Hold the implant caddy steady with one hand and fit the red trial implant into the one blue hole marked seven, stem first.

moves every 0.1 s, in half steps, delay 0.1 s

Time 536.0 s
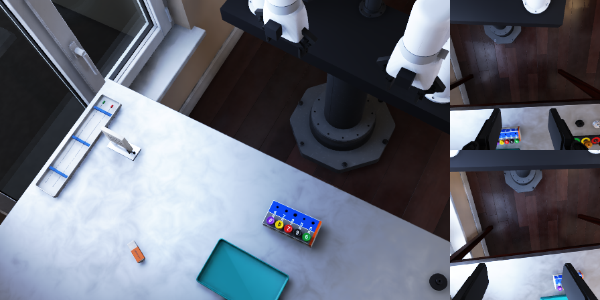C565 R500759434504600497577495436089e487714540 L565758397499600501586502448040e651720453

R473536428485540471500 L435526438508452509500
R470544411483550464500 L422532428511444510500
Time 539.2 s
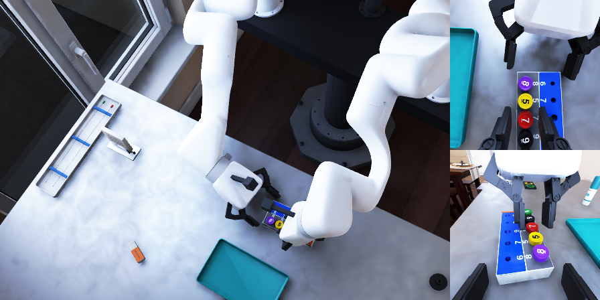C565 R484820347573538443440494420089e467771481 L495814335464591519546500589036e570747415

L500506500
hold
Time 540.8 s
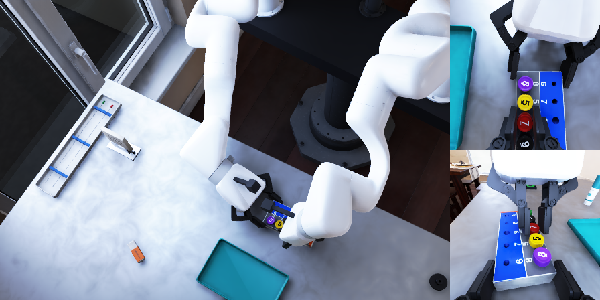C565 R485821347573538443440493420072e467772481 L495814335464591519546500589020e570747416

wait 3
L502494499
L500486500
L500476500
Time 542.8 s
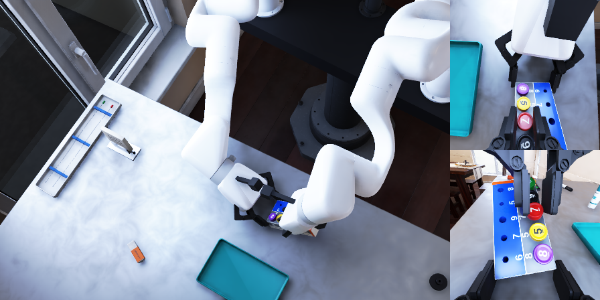C565 R486821348574538445443492418072e467772481 L496803340463592515545504589021e573738424

L489532553
R496500489502508499504
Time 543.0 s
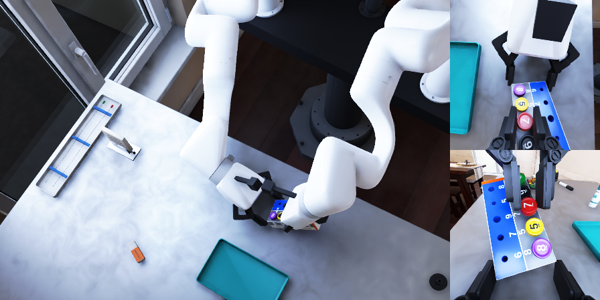C565 R485821348574538444442493419069e467772481 L496802343462592515544504589021e573736426

R502496492499504503509
hold
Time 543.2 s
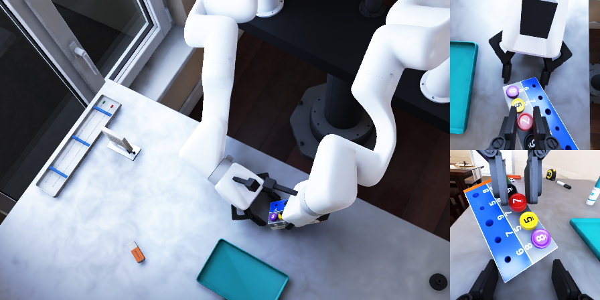C565 R485821348574538444442494419068e467772481 L497802343463592514544504590021e574736426

hold
hold
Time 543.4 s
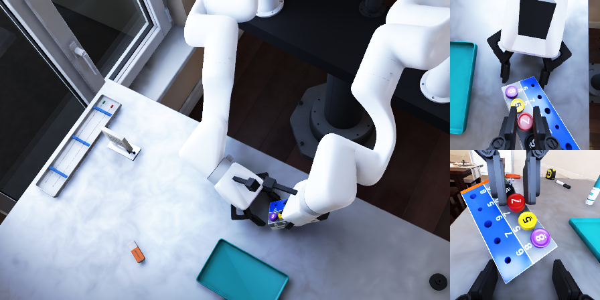C565 R484821348573538444441493419070e467771481 L497802344463592514544504590021e573736426

R500500500500500500500 L500496500500500500500
hold
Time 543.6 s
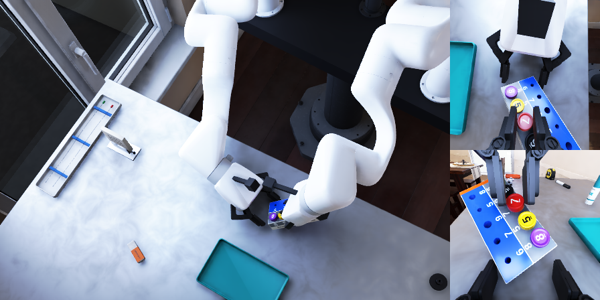C565 R484821348573538444442493419070e467771481 L497802344463592514544504590021e574736426

L501498497
R502502499
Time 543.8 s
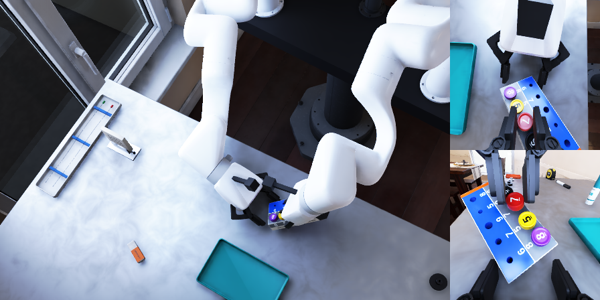C565 R484821348573538444441493419068e467771481 L497802344463592514544504590021e574736426

L502502499
hold
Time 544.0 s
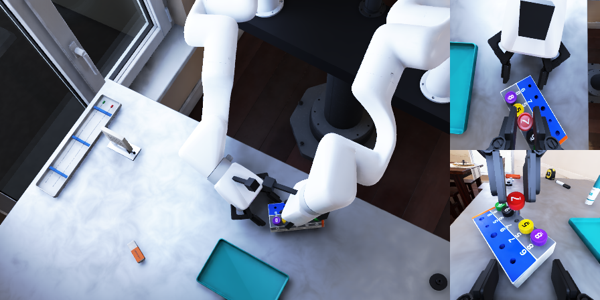C565 R484821348573538444441493419068e467771481 L497802343463592514544504590021e574735426

hold
R499496503507504496521 L502500499501500502500
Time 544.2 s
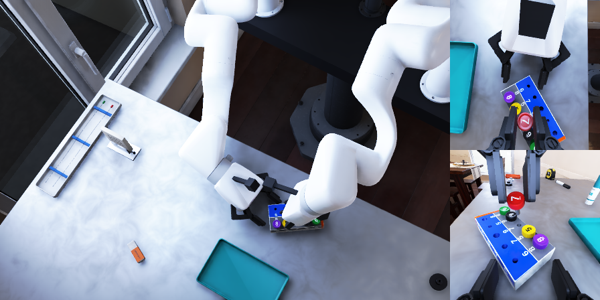C565 R484821348573538444441493419068e467771481 L497802343463592514544504590021e574736426

R500492504513508490500 L505500497504500502500
R502482503519512484500 L512496493507500508500
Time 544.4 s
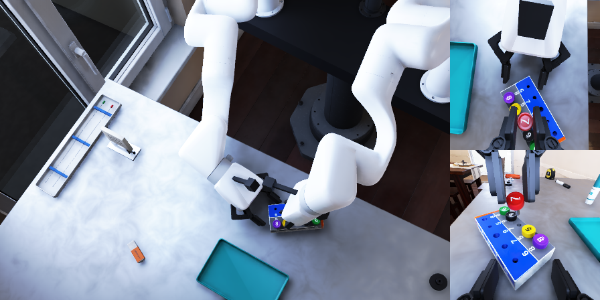C565 R484821348573538444440497420076e467770481 L497802343462591515544504590021e574735426

R504480500525514480500 L513494490511500510500
R508480493527520479500 L516492488513500513500
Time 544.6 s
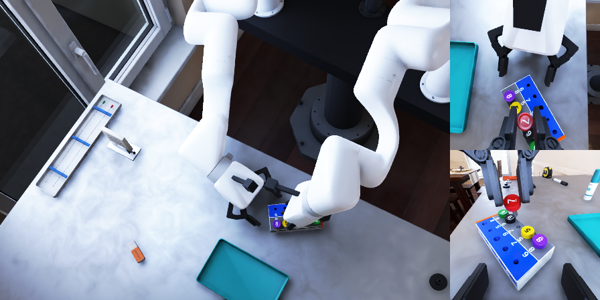C565 R484819348573538443436506423089e467768482 L498801343460590517544503590021e575735424

R513484483524524481500 L515494486514500515500
R520490472515524486500 L520496486517500518500
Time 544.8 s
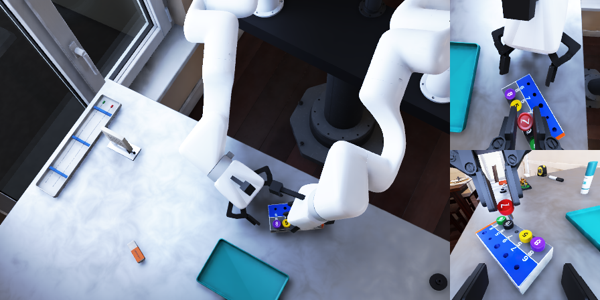C565 R485818348571538441432518429089e468766482 L500800341456587521544501590021e577736422

R527498463508522493500 L519494484517500518500
R533502457503518498500 L517494485518500519500
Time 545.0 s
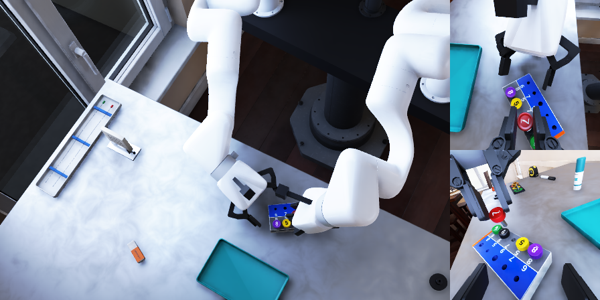C565 R487816344568538437427524436089e471767481 L502800340451583526544498590021e578737418

R536500458500512500500 L514492489518500519500
R529500467498506501500 L513498490517500518500
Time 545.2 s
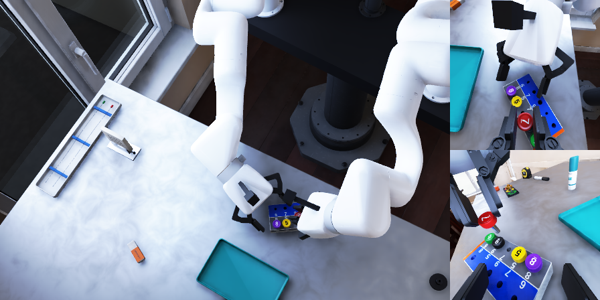C565 R491816340565538434424526440089e474771479 L503799338445578531544495590021e580738415

R521504481 L510498494515500517500
R512500497 L505496497514500515500
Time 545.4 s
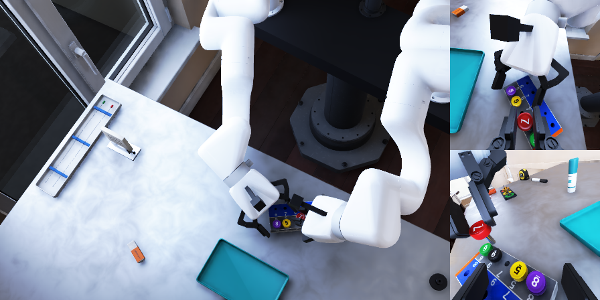C565 R493817337564538433423525441089e476775478 L504799338441573535545493589021e581739413

R507498512498498501500 L504500500512500512500
R502500522500494500500 L503502501510500508500
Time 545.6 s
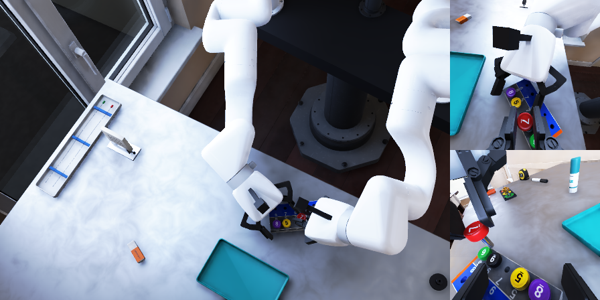C565 R495817337564538433423525441089e476773479 L505798337438568538545491589021e582740411

R503500528500490500500 L500500504506500506500
R504500537500486500500 L500500507
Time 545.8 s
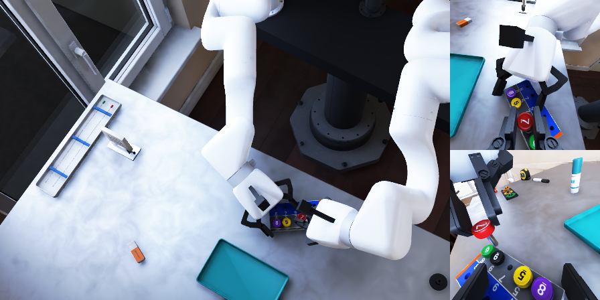C565 R495817340565538434424525439089e475769480 L505799337436565540545490589021e583740410

R500500544500482500500 L497502511
R492500545500480500500 L497502511
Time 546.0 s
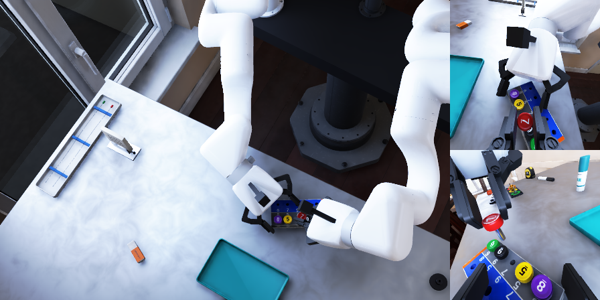C565 R495817344568538438428525436089e473766481 L505799338435564541545489589021e583739411

R491500543502480499500 L495502512
R491500540502482499500 L495504512
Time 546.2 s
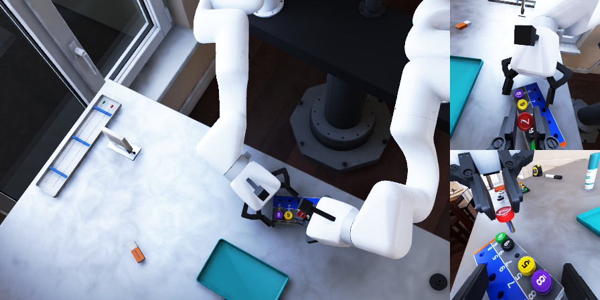C565 R494817348572538442432524431089e471763482 L505799340435564541545489589021e583738412

R493500535500482500500 L496500509
R493500527500488500500 L497502507
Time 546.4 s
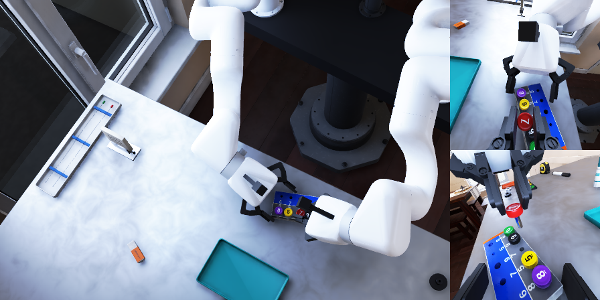C565 R494817352576538447436525427089e469762483 L504799341435564541545489589021e583738413

R495500519502492499500 L498502504
R497500511
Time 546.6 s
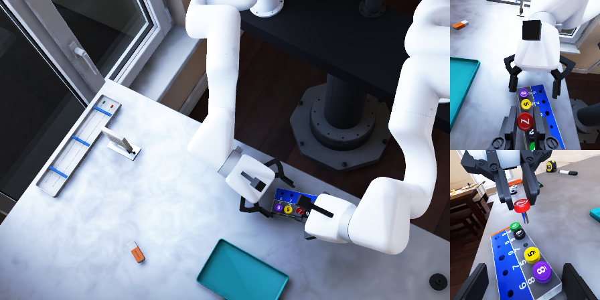C565 R493817354578538450439525425089e468761484 L504800341435565541545489589021e583738413

R498500504500498500500 L498500501
hold
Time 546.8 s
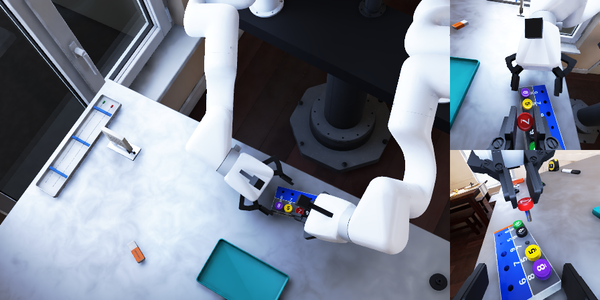C565 R493817355578538451440525424089e468761484 L504800341435565541545489589021e583738413

R500500500
hold
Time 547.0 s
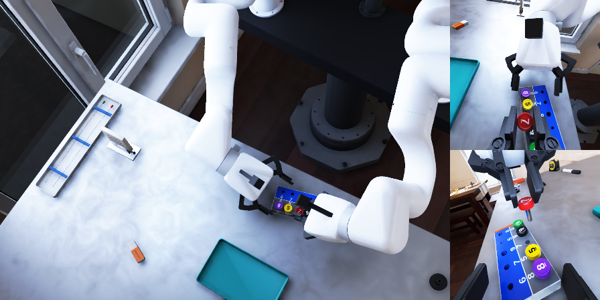C565 R493817355578538451440525424089e468761484 L504800341435565541545489589021e583738413

R502502499498498501500
R500504500495492503500
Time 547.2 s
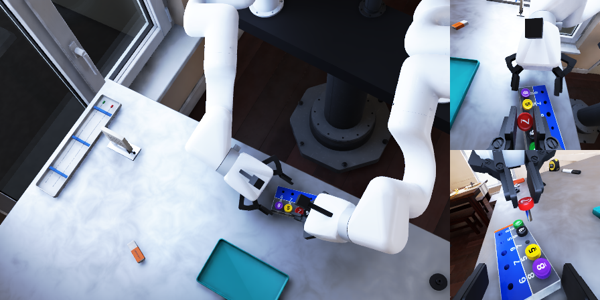C565 R493817355578538451440524423089e468761484 L504800341435565541545489589021e583738413

R501508502491486508500
R500512504486480511500
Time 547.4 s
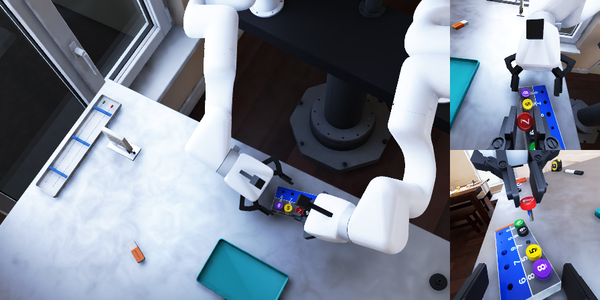C565 R493818355580538453443521420089e467764483 L504800341435565541545489589021e583738413

R503512505479476512500
R503514505478474511500
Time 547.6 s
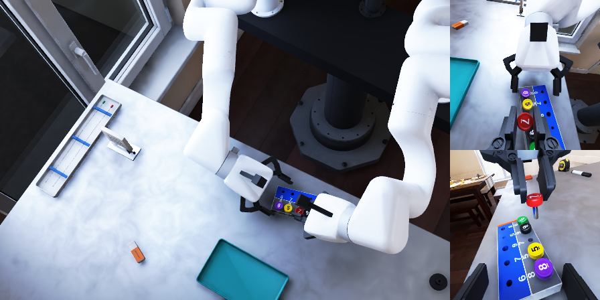C565 R493819356582539458450513415089e467767482 L504800341435565541545489589021e583738413

R503512505480478510500
R503508505485482506500
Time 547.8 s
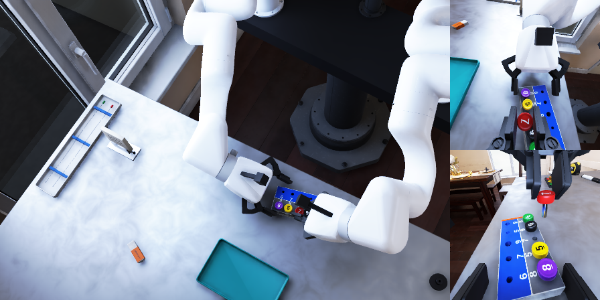C565 R493820357584539462457505410089e466772481 L504800341435565541545489589021e583738413

R502504503490488503500
L500500500
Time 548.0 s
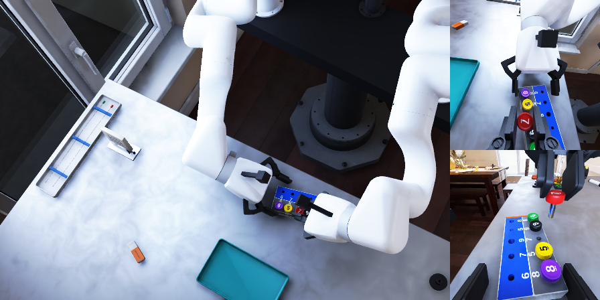C565 R494821357585539464461500408089e466775480 L504800341435565541545489589021e583738413

hold
hold
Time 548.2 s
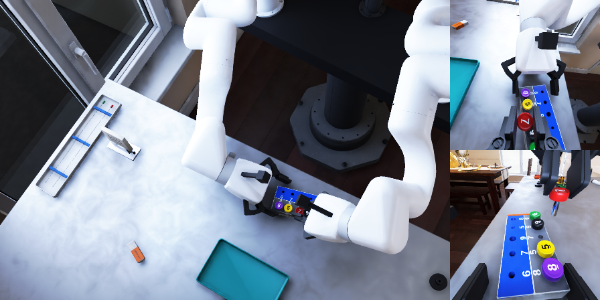C565 R494821357585539465461500408089e466776480 L504800341435565541545489589021e583738413

hold
R500500500500500500474
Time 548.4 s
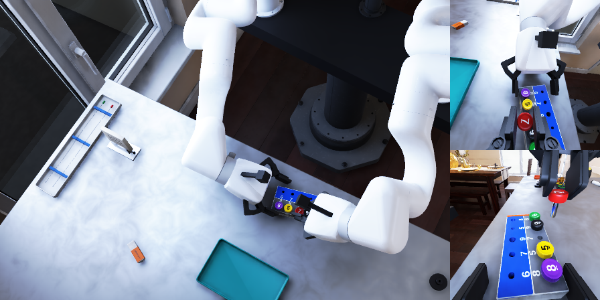C565 R494821357585539465461500408089e466776480 L504800341435565541545489589021e583737413

hold
hold
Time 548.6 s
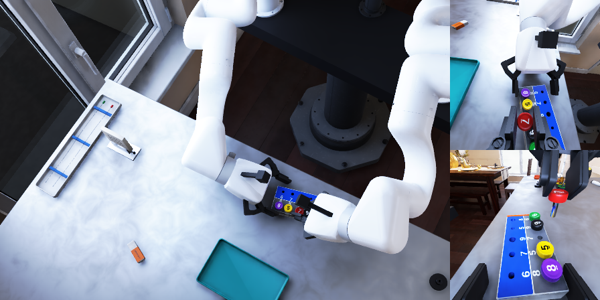C565 R493821357585539464461500408080e466776480 L504800341435565541545489589021e583737413

hold
hold
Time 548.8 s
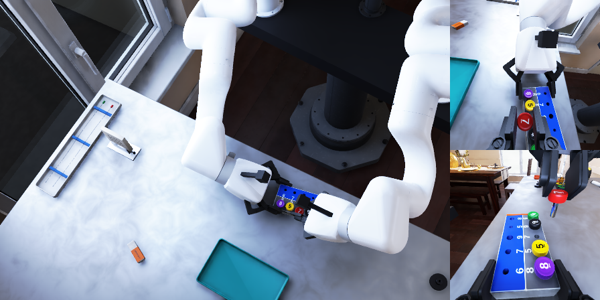C565 R493821357585539464461500408070e466776480 L504800341435565541545489589021e583737413

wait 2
R503502501500500500490
hold
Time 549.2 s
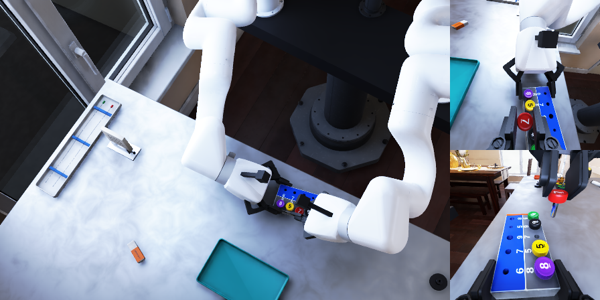C565 R493821357585539464461500408070e466775480 L504800341435565541545489589021e583737413

hold
hold
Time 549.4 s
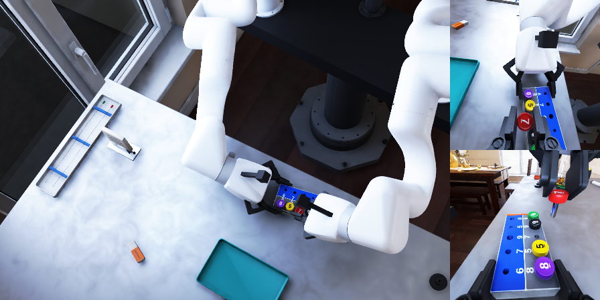C565 R494821357585539464461500408070e466775480 L504800341435565541545489589021e583737413

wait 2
R498500497500502500500 L499500503
R496500493500504500500 L496500505
R493498488501508502500 L492502510501502502500
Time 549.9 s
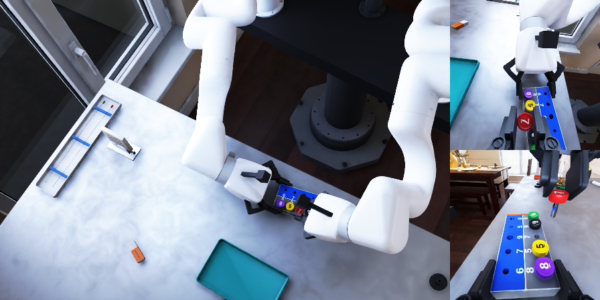C565 R494821357585539464461500408070e466775480 L504800342435565541545489589021e583737413

R487498482501512502500 L488502514
R484498477500516500500 L485504518500502500500
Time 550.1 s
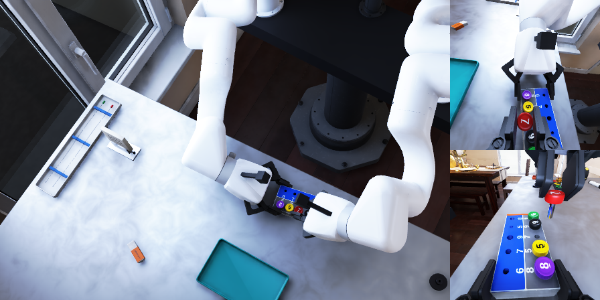C565 R493821356584539462458500409070e466775480 L503800343435564541546490588021e582737413

R483498475500518500500 L483504522e489496516
R486498476500516500500 L480506526500502500500
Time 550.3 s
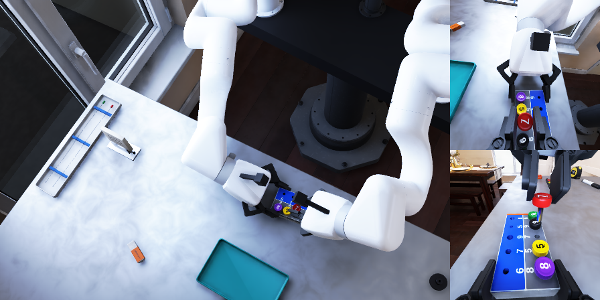C565 R491821353581539457453500412070e467774481 L501800345435564542546489588021e582737415

R488500479500514500500 L480510526500502500500
R491500485500510500500 L483516519500502500500
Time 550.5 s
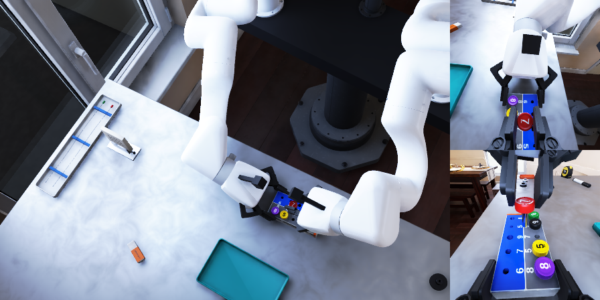C565 R490821351579539453449500414070e467774480 L499801347436564542547489588021e581736416

R494500490500508500500 L488520514500502500500
L493522509
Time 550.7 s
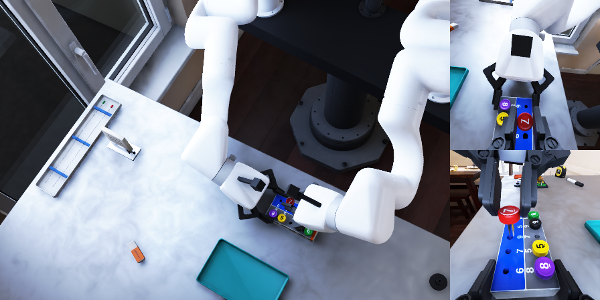C565 R489821349577539450446500416070e467773480 L498803349436564543548490587021e580737417

L496520505
L498514501500502500500
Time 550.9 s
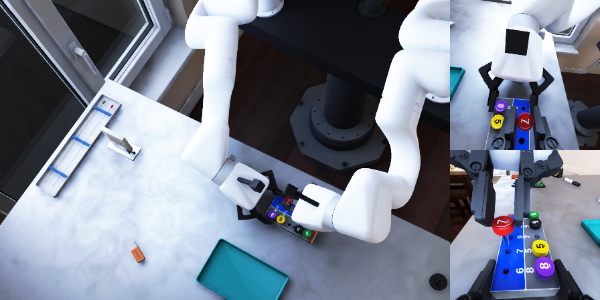C565 R489821349577539449445500417070e467773481 L497805350436564543548489587021e579737417

L500510500
L502504499
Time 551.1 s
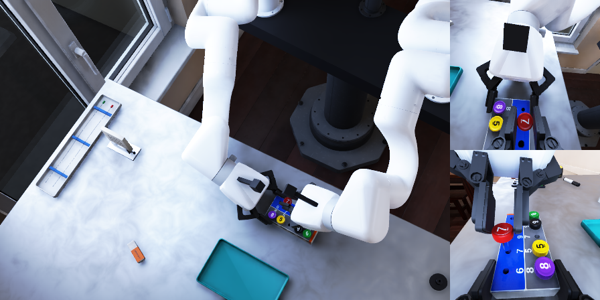C565 R489821349577539449445500417070e467773481 L497806350437564543549489587021e579738416

hold
hold
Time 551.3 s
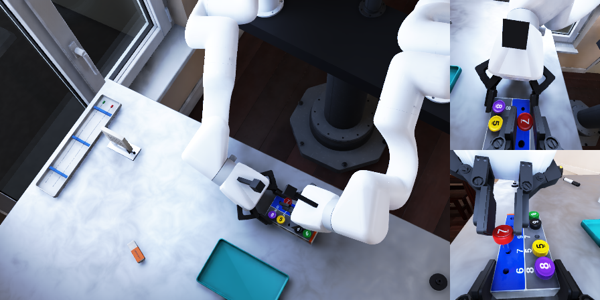C565 R489821349577539449445500417070e467773481 L497807350437564543549489587021e579738416

L502502499
L502506499
L502510499
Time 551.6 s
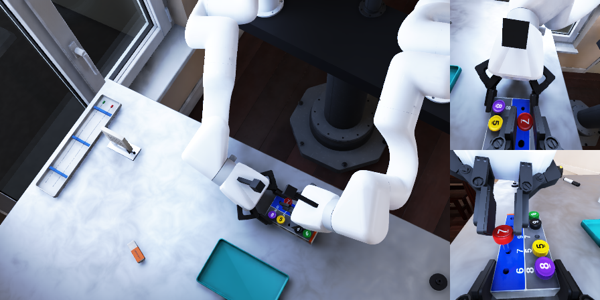C565 R489821349577539449445500417070e467773481 L497807350437564543549489587021e579738416

L502512499
L500510500
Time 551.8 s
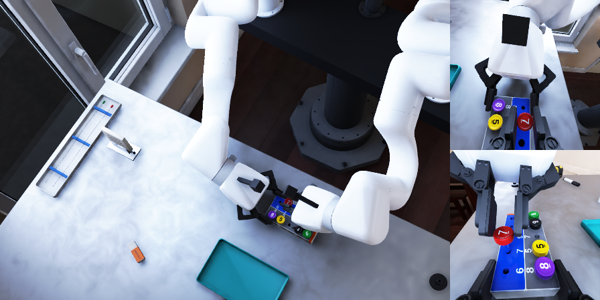C565 R489821349577539449445500417070e467773481 L497808350437564543549489587021e579738416

L500512500
L498512501
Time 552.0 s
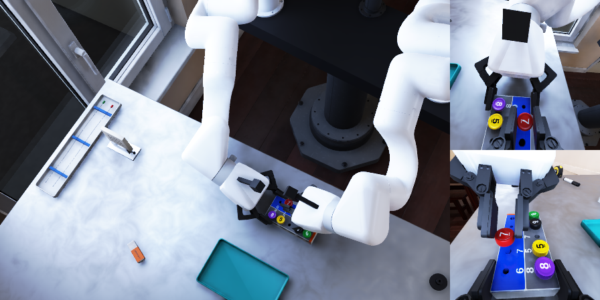C565 R489821349577539449445500417070e467773481 L497809350436564543548489587021e579738416

L500510500
L500510500
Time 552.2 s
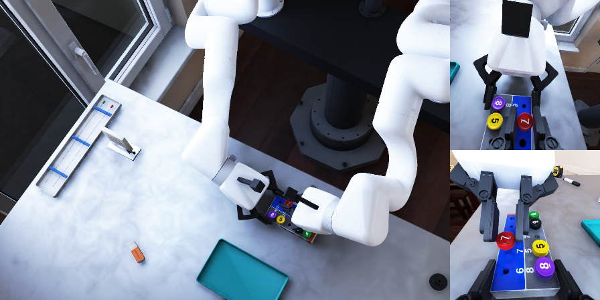C565 R489821349577539449445500417070e467773481 L497810350437564543548489587021e579739415

L500512500
L500512500
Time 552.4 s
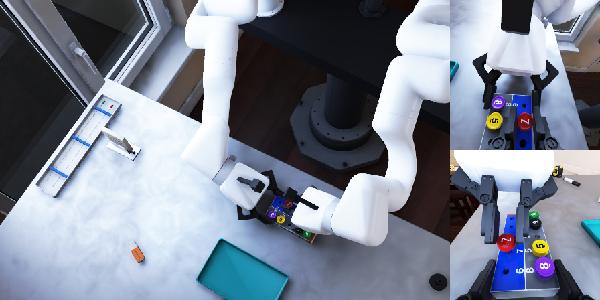C565 R489821349577539449445500417070e467773481 L497811350437564543549489587021e578739415

L498510501
L500510500
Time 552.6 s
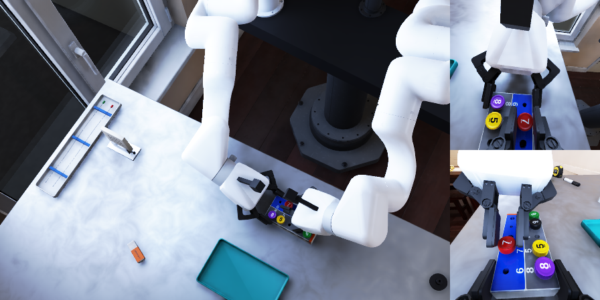C565 R489821349577539449445500417070e467773481 L497812350436564543548489587021e578739415

L500510500
L500510500
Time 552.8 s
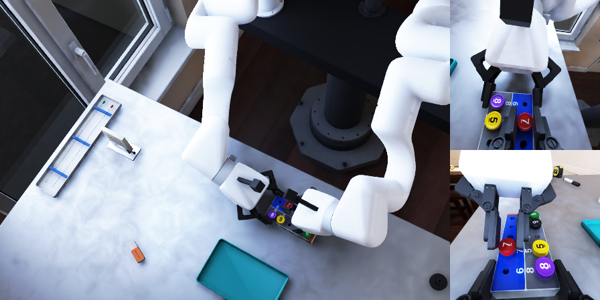C565 R489821349577539449445500417070e467773480 L497813350437564543549489587021e578740415

hold
hold
